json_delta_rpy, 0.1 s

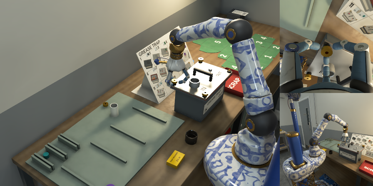R 527 -146 178, 1 0 -100, -1 -100 0, 37, tips 0 -27 132, 23 13 132, -23 13 132. Base. Camera -135 978 1057, 50 -64 -59, -79 -61 -1

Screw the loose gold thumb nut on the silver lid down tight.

{"arm": {"position": {"x": 0.4, "y": -0.1, "z": 0.0}, "rotation": {"roll": -0.1, "pitch": -0.1, "yaw": 11.4}}}
